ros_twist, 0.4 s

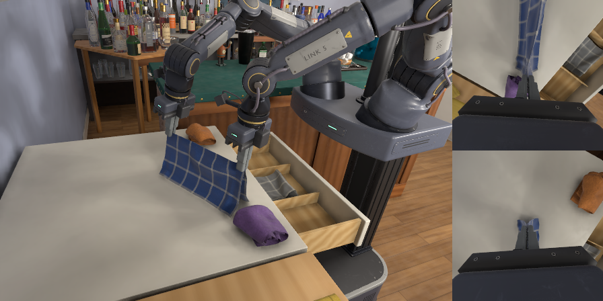R 655 -93 919, 12 -24 -96, -90 -44 0, 2. L 538 147 919, 5 -10 -99, -90 -44 0, 2. Base. Camera 837 680 1301, -37 -79 -49, -91 41 4

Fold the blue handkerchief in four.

right_twist: {linear: {x: 0.048, y: 0.027, z: 0.086}, angular: {x: -0.04, y: -0.03, z: 0.32}}
right_gripper: {position: 0.000}
left_twist: {linear: {x: -0.014, y: -0.012, z: 0.086}, angular: {x: -0.02, y: 0.00, z: 0.32}}
left_gripper: {position: 0.000}
cmd_vel: {linear: {x: 0.000, y: 0.000}, angular: {z: 0.000}}
